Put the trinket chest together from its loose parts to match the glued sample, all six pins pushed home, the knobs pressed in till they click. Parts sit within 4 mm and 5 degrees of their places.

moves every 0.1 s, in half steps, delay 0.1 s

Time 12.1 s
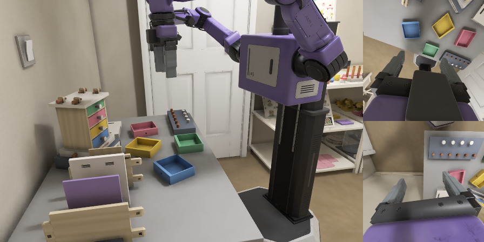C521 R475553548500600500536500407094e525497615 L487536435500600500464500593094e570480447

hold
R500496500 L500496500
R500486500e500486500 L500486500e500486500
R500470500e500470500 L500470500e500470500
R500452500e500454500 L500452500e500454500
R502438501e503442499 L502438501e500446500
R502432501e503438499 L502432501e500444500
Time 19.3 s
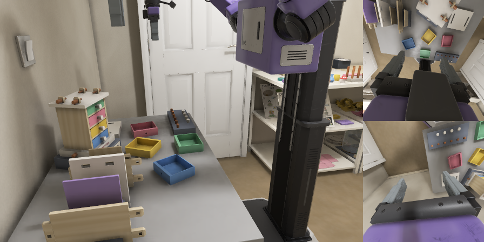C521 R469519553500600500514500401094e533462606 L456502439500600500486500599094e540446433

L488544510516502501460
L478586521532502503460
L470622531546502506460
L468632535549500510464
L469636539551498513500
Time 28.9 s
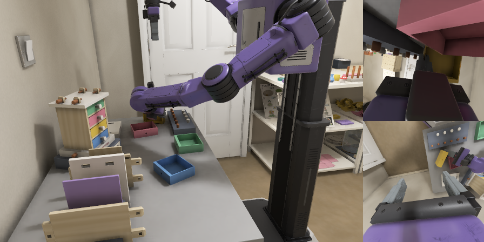C521 R469519553500600500514500401094e533463606 L476598518529558577406500535006e527543430

hold
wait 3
L495486483
L488472463
L484458438497502504500
L485452422493506505500
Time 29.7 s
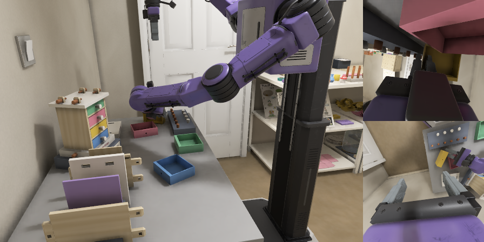C521 R469519553500600500514500401094e533463606 L475595515528558577406500535015e527542426

L492452401486512512500
L499452384479518517505
L508460369474524520500
L511464362472528522500
L516472359470530521500
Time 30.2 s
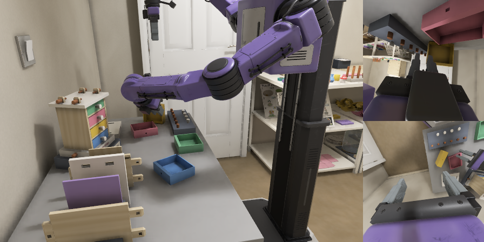C521 R469519553500600500514500401094e533463606 L474586494529569566410495544020e527533408

L516476357470530521500e518446418
L518480357470530521500
L518484355470530521500
L518488355472528520500
L518492355472528520500
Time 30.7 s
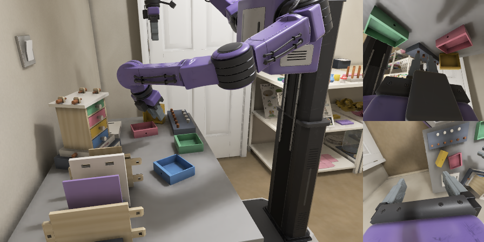C521 R469519553500600500514500401094e533463606 L477582465528585545422493562020e531522392

L520500355475528518500
L522510356475528516500
L524526360475528514500e547478449
L522542368478526512500
L519556398480522509500
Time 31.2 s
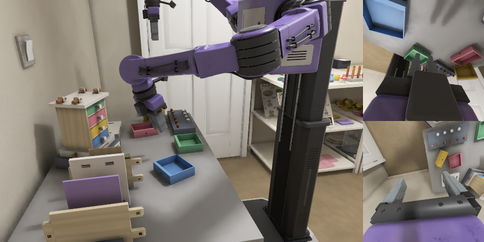C521 R469519553500600500514500401094e533462606 L481583437523594525436496577020e540515380

L516562430485516506500
L510548465491510503500
L505532485
hold
hold
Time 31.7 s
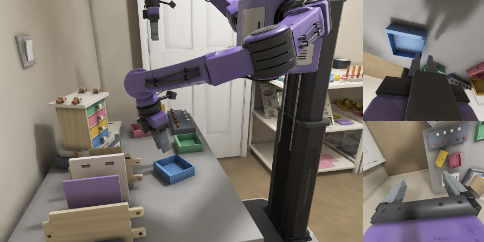C521 R469519553500600500514500401094e533462606 L484593425522596515443500582020e543517378

hold
hold
hold
L504518503
L506538503
L508554503
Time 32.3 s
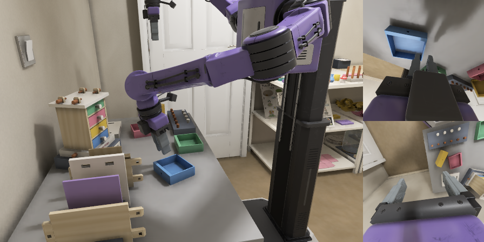C521 R469519553500600500514500401094e533462606 L484595425522596515443500582020e543518379

L506556501
L506544501
L504528503
L502514502
hold
